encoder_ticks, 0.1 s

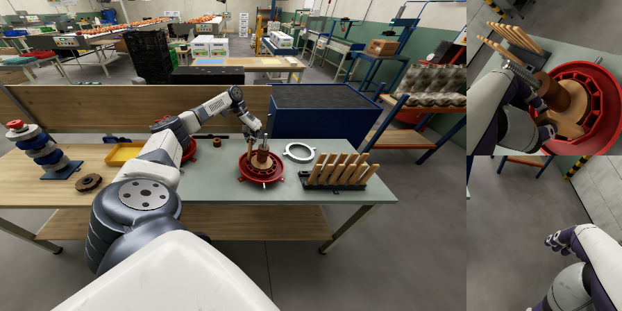R joints 112 67 -60 90 -96 106 -159, 490 -426 548, 0 0 -100, 100 0 0, 96, tips 15 -12 123, 21 106 124, 4 106 125, -13 107 122, -28 104 102. L joints 58 60 -46 58 106 -86 -78, 568 478 173, 1 -2 -100, -36 93 -2, 1, tips 15 -35 124, 16 -58 125, 7 -45 63, -10 -43 56, -22 -42 51. Torso joints 730. Head 50 43. Camera 104 63 648, 48 56 -68, 76 -65 0
3326,2812,1363,3074,958,3256,236,96,15,-12,123,21,106,124,4,106,125,-13,107,122,-28,104,102,2711,2736,1522,2705,3256,1065,1162,1,15,-35,124,16,-58,125,7,-45,63,-10,-43,56,-22,-42,51,730,2612,2532

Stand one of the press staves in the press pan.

3326,2812,1363,3074,958,3257,236,96,15,-12,123,21,106,124,4,106,125,-13,107,122,-28,104,102,2713,2739,1523,2708,3256,1062,1166,5,15,-31,124,16,-62,125,7,-44,64,-10,-42,56,-22,-42,51,730,2611,2532
